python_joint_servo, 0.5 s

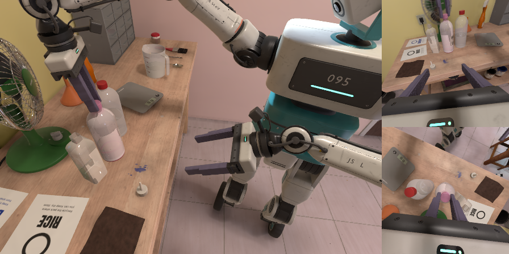R joints -27 134 -7 59 -33 89 30, 409 -584 231, -7 10 -99, 83 55 0, 30. L joints 85 3 -95 102 49 -33 -138, 376 -276 142, 18 -84 -51, -98 -20 0, 105. Torso joints 383. Camera 708 -153 601, -65 -28 -71, -43 90 4
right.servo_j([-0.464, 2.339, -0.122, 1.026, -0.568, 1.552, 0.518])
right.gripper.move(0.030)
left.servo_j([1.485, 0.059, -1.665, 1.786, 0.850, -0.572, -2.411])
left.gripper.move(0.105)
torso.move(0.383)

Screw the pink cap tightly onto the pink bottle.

right.servo_j([-0.447, 2.343, -0.151, 1.042, -0.543, 1.533, 0.639])
right.gripper.move(0.042)
